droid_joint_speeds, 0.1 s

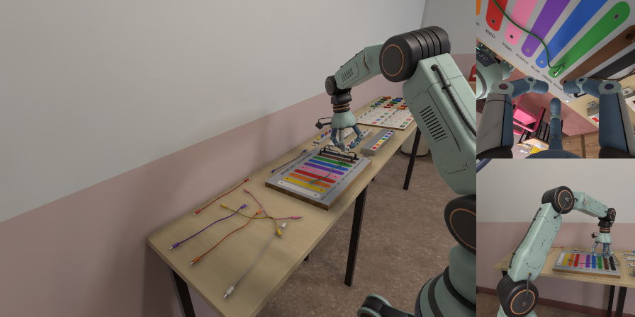R joints 38 23 81 2 78 39, 380 -315 87, -22 5 -97, 18 -98 -9, 26, tips 0 -21 133, 18 11 133, -18 10 133. Torso joints 87. Base. Camera 53 584 495, 66 -62 -42, -72 -69 -9

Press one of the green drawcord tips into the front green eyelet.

[-0.05, 0.15, -0.24, -0.09, 0.26, -1.70, 0.82, 0.000, 0.000, 0.000, 0.000, 0.000, 0.000, 0.000, 0.000, 0.000, 0.000, 0.000, 0.000, 0.00]
